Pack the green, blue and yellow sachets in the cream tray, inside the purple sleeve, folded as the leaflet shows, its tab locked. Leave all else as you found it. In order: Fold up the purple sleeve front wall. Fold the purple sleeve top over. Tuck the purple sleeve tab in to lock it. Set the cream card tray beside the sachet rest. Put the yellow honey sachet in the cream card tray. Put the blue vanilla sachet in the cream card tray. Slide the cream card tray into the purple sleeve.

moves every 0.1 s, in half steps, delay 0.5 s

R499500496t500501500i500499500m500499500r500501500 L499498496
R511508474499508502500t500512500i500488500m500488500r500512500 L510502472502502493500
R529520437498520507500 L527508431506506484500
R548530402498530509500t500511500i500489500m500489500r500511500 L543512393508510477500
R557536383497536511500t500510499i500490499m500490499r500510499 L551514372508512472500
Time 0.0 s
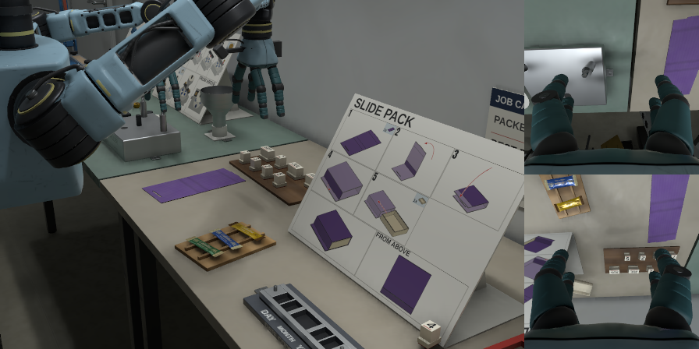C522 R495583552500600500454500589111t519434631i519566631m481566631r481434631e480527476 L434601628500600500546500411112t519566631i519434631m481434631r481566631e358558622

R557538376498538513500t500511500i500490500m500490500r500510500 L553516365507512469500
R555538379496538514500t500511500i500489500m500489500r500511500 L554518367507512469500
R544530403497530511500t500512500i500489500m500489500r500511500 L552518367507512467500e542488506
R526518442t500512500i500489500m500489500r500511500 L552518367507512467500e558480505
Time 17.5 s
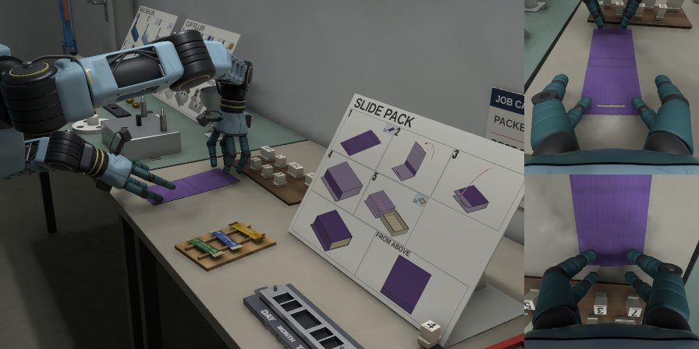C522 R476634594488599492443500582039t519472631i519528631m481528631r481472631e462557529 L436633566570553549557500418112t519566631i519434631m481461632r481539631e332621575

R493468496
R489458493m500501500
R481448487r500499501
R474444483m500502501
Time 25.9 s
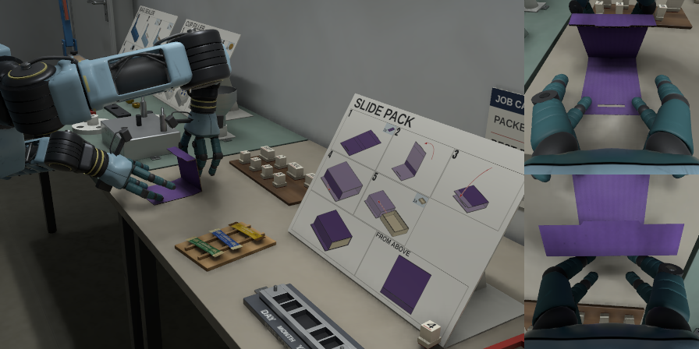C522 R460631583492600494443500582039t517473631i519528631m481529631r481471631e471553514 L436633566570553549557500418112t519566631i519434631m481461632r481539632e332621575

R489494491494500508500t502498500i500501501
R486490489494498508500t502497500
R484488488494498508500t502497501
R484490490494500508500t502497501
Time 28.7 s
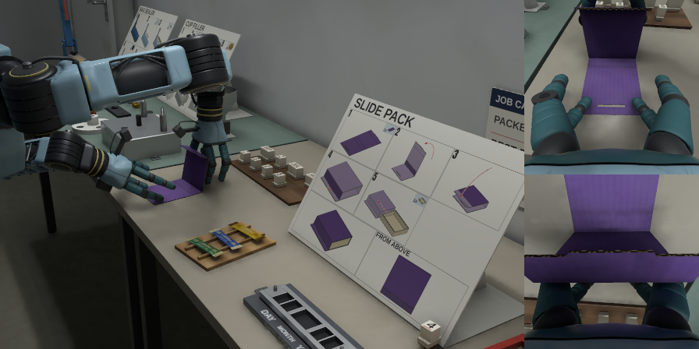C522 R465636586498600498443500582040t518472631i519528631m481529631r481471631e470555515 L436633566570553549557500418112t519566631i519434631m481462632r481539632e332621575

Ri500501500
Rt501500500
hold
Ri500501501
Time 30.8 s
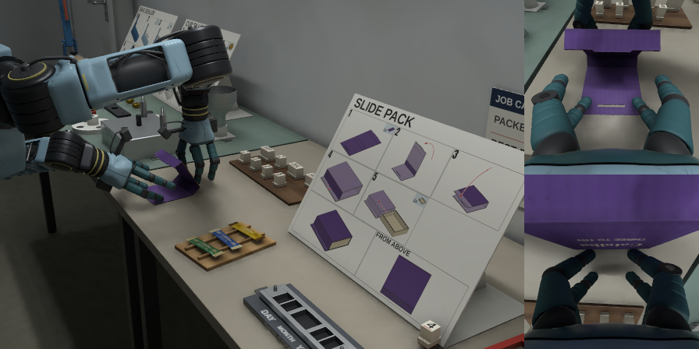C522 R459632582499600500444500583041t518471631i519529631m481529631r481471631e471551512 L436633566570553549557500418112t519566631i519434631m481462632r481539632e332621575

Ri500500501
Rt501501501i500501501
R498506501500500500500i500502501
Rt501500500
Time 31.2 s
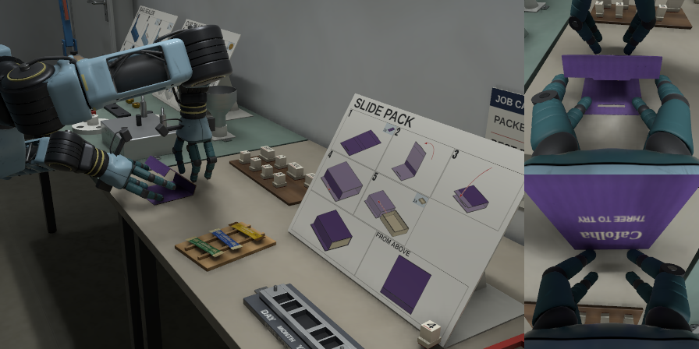C522 R458631581498600499443500582039t519472631i519527629m481529631r481471631e471551511 L436633566570553549557500418112t519566631i519434631m481462632r481539632e332621575

Rt501500499
R500500500500500500500
Rt500499498
hold
Rt500499499
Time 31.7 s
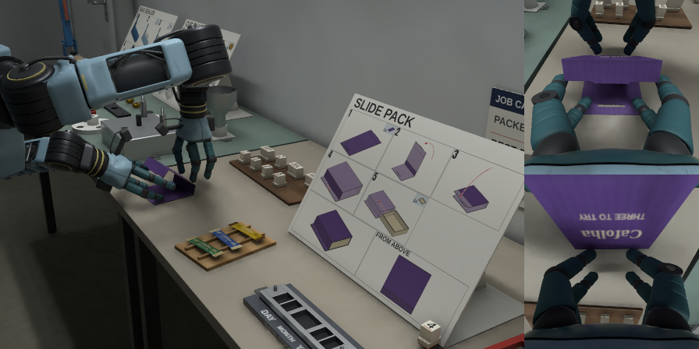C522 R458631581498600498443500582039t519472632i519528631m481529631r481471631e471551511 L436633566570553549557500418112t519566631i519434631m481462632r481539632e332621575

Rt499500501
hold
R498502501t500501501
R498504499501500502500
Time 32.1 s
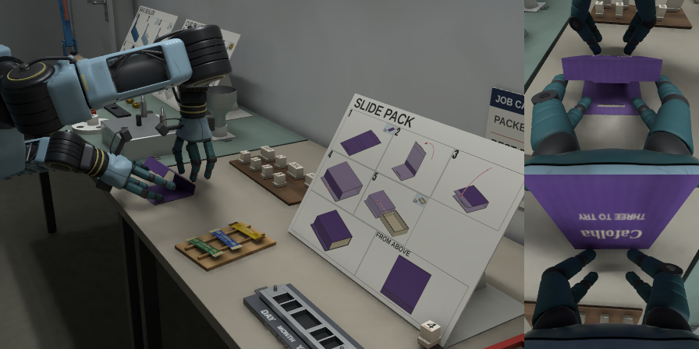C522 R458631581498600498443500582041t519471630i519528631m481529631r481471631e471551511 L436633566570553549557500418112t519566631i519434631m481462632r481539632e332621575

R498506499
hold
Ri500501500
Rt500500501i500502500
hold
Ri500503501
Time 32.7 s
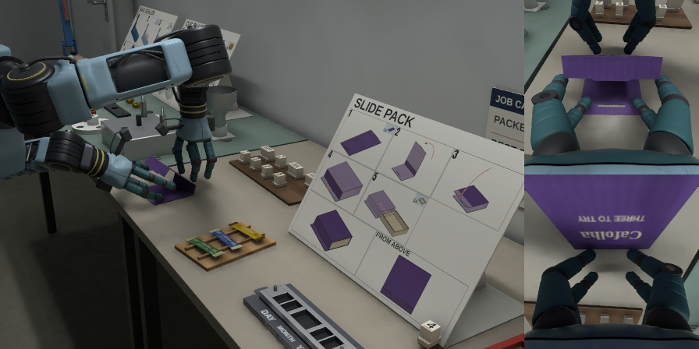C522 R458631581497600498443500582040t519472631i519528631m481529631r481471631e471551511 L436633566570553549557500418112t519566631i519434631m481462632r481539632e332621575

R500504500499500502500t500500501
R506506505495500506500t500499501
R514506511491500513500
R522504516485500521500t500499499i500500499
R527498519483500526500i500499499
R530486522480500529500i500498499
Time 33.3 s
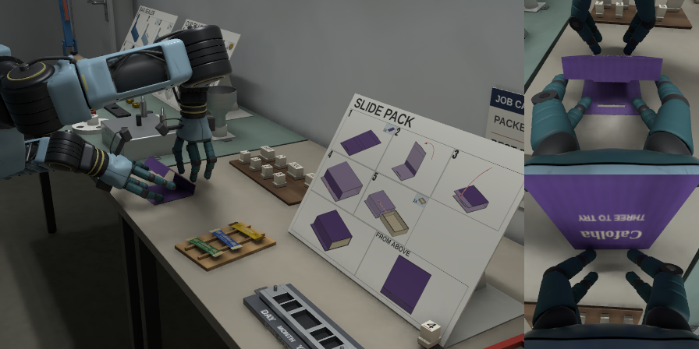C522 R458631581497600498443500582040t518472631i519528631m481529631r481471631e471551511 L436633566570553549557500418112t519566631i519434631m481462632r481539632e332621575

R527480521481500529500i500499500
hold
hold
hold
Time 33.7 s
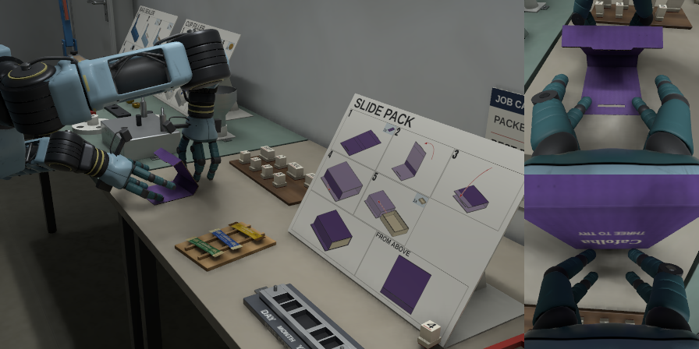C522 R460632583487599490443500582041t518472631i519529631m481529631r481471631e470554516 L436633566570553549557500418112t519566631i519434631m481462632r481539632e332621575

hold
hold
R500500500500500500500
R502500499
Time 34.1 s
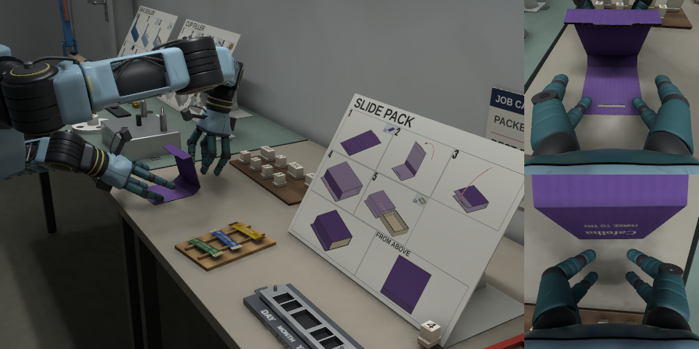C522 R463629585475595482443500582040t518471631i519528631m481529631r481471631e467558522 L436633566570553549557500418112t519566631i519434631m481462632r481539632e332621575

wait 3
L501500504
L498484501
L487482491
R498498501 L475484478499502498500m500498498r500498499
L470500478m500498498
L476510482r500499499
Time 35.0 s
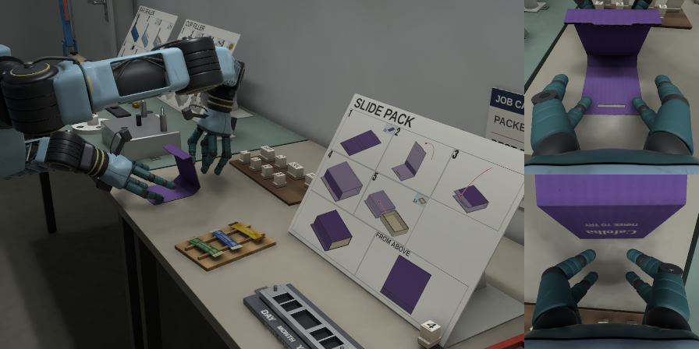C522 R464629585475595483443500582040t518471631i519528631m481529631r481471631e467558522 L436633566569553549557500418112t519566631i519434631m481462632r481540632e332621575

L488512493
hold
hold
hold
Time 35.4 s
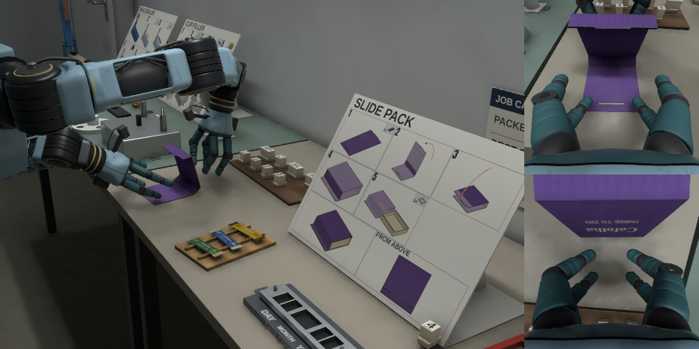C522 R464629586474595483443500582040t518471631i519528631m481529631r481471631e467557522 L433631564570553548557500418112t519566631i519434631m481462631r481538631e331622574

L498506499
R498498499 L498512501
L498512501
Lm500501501
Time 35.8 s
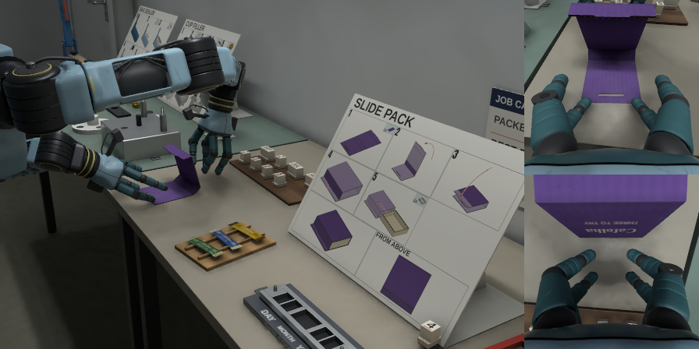C522 R464629586474595482443500582040t518471631i519528631m481529631r481471631e467557522 L432633563570553548557500418112t519566631i519434631m481461631r481538631e329622574

Lr500500501
Lm500501502
hold
Lm500501502
hold
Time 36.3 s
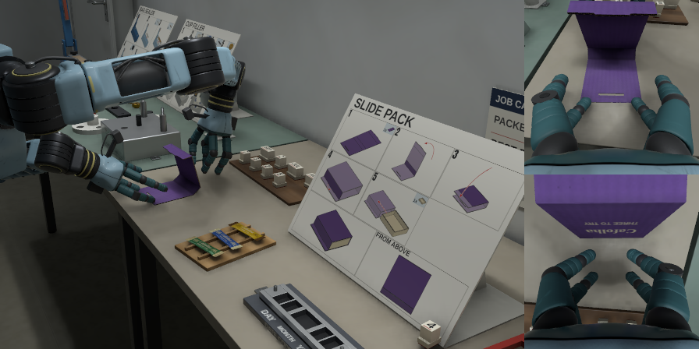C522 R464629586474595483443500582040t518471631i519528631m481529631r481471631e467557522 L432633563570553548557500418112t519566631i519434631m481461630r481538631e329622574

hold
L501512502500500500500
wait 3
R489500493494500508500
R481502487488500516500 L501514502
R471504480484500522500
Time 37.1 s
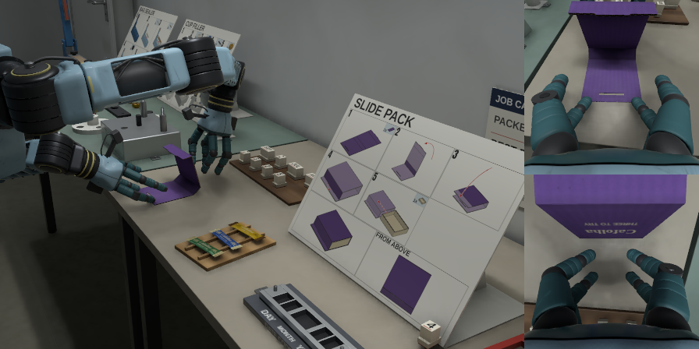C522 R464629586474595483443500582040t518471631i519528631m481529631r481471631e467558522 L432633563570552549557500418112t519566631i519434631m481462632r481538632e329622573

R465508475484500524500
R461508474484500524500
R463510474485500521500 Lm500500498r500500499
R466510477487500519500i500501500 Lm500499497
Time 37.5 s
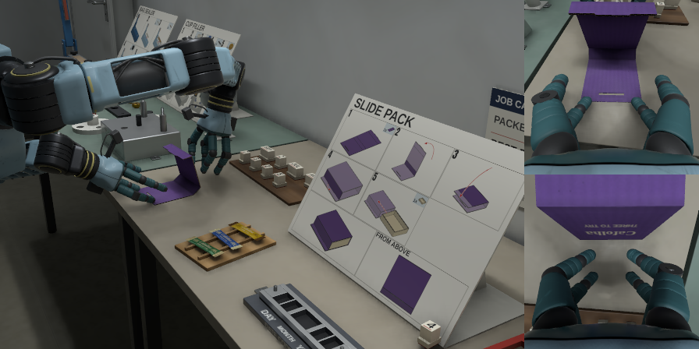C522 R462629585471594480443500582040t518471631i519528631m481529631r481471631e467558523 L432633563570552549557500418112t519566631i519434631m481462632r481538632e329622573

R471510480489500514500 L499514502m500497497r500501499
R476508482496500507500i500501501 Lm500499497
R479506485i500501501 Lm500500499r500502501
R484504490502500499500 Lm500501501r500502502
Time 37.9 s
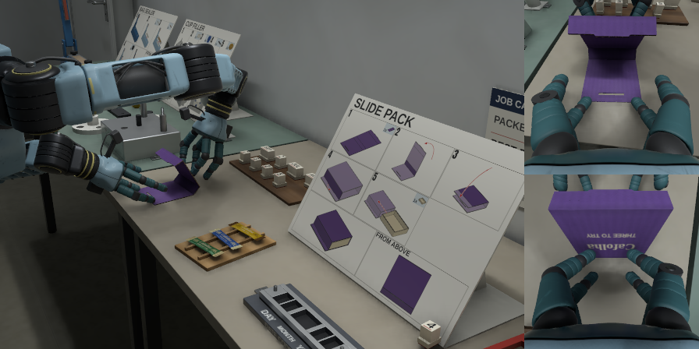C522 R456630580459587472443500582040t518471631i519528631m481529631r481471631e466561523 L432633563570552549557500418112t519566631i519434631m481461632r481538631e329622573

Rm500499501r500500501
Rm500498501
Ri500499499 Lm500500502r500500501
Ri500498499m500499500r500500501 Lm500501503
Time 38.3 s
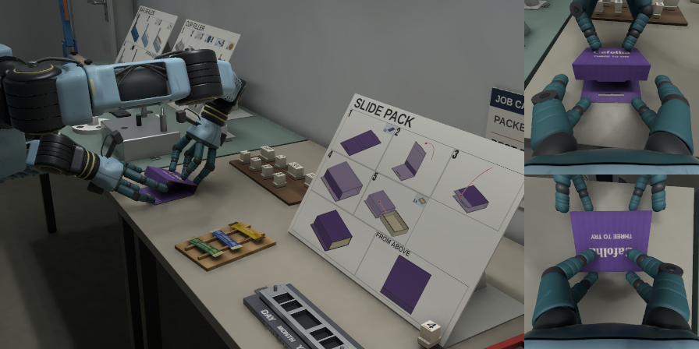C522 R452631577454583469443500582041t518471631i519529631m481529631r481472631e467563522 L432633563570552548557499418112t519566631i519434631m481461629r481539630e329622574

Lm500503503r500499500
Rm500501499 Lm500504503
R498500499t500500501i500501500m500502499
R498500499499500498500t500501501i500501500m500503499r500500499 Lr500499499
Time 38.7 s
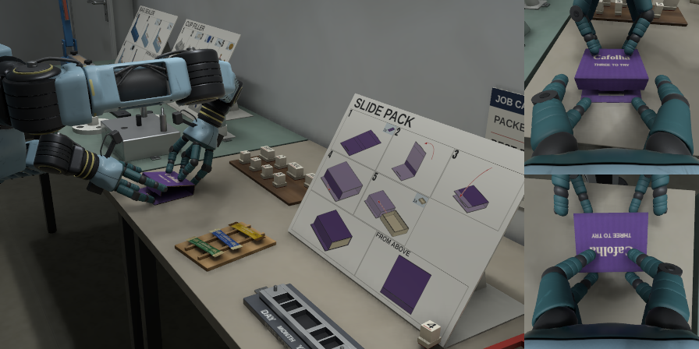C522 R451632577455584470443499582041t518471631i519529632m481528632r481472631e468562521 L432633563571552548557499418112t519566631i519434631m481461630r481539631e329622574

R497502497504500493500
R495502497507500489500t500501501r500500498
R495502497509500489500m500500501 L501512502
R495502497509500489500
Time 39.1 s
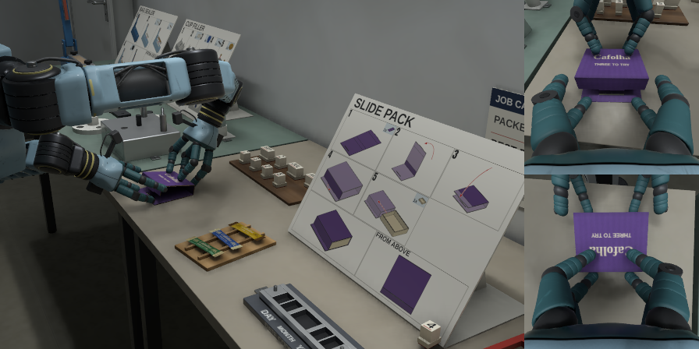C522 R451632577455584470443499582040t518471631i519528631m481528631r481471632e468562521 L432633563570552549558501418112t519566631i519434631m481462632r481539631e329622573

R495502497506500492500
R495502497504500493500
Rt500499498m500499500r500500501 Lm500499498r500500501
R495504497501500498500t500499497m500498500 Lm500496497r500500502
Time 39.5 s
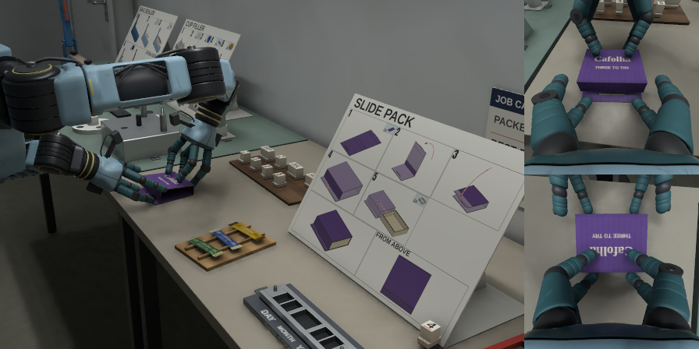C522 R451632576459587472443500582040t518472632i519528631m481530630r481472630e469561519 L432633563569552550558501418112t519566631i519434631m481462633r481539630e329622573

Rt500498497m500497500 Lm500493496
R497506497m500496500 Lm500494496r500500503
R497508497t500500501i500500501r500500501 Lm500497497
R497508497i500501501 L501512504m500502500r500501502
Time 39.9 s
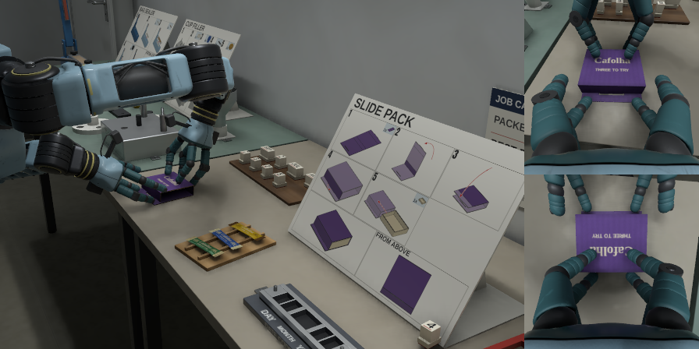C522 R450632576463590475443500582040t519472632i519528631m481529631r481472630e470559517 L432633563569552550558501418112t519566631i519434631m481462633r481539630e329622573

L501514504m500504502r500502500
Lm500504503r500503499
Rt500501501m500501500 Lr500503498
Rm500502500r500501500 Lm500503502r500503498
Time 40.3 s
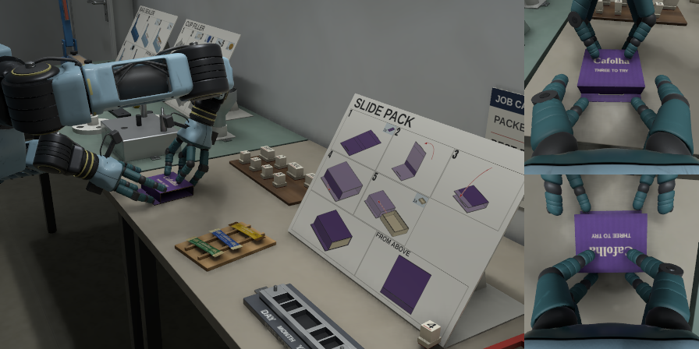C522 R450632576464590475443500582041t519470629i519528631m481528631r481471631e470559517 L432633563571552548557499418112t519566631i519434631m481456628r481538632e329623574

R500500500500500500500t500502502i500502501m500503500 Lm500504503r500502498
Rm500503499r500501499 Lm500507504
Lr500501500
Lm500509503r500500502
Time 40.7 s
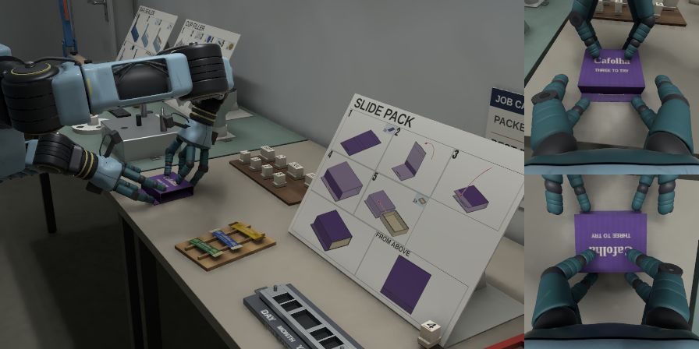C522 R450632576463590476443499582040t519471631i519528631m481527631r481471631e470559517 L431633563570552548557498418112t519566631i519434631m481460630r481539631e328623574

Lm500509501r500498503
R498504501
R496508499
R493514498 Lm500497497r500498500
